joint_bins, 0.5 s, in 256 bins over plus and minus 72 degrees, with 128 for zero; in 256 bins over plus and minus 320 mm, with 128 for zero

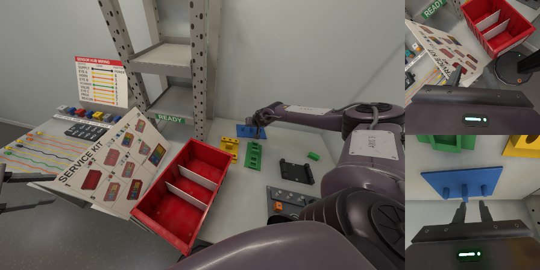R joints 94 71 -123 76 -30 -15 124, 597 -586 78, 55 -32 -77, 50 86 0, 31. L joints 97 90 -77 121 -72 33 -138, 422 259 308, 22 -60 -77, -97 -7 -23, 50. Torso joints 790. Base. Head -24 45. Camera 129 -34 647, 64 -29 -71, -41 -91 0

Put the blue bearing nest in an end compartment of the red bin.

119 123 128 116 137 134 129 71 128 128 128 128 128 128 128 115 128 128 128 128 128 128
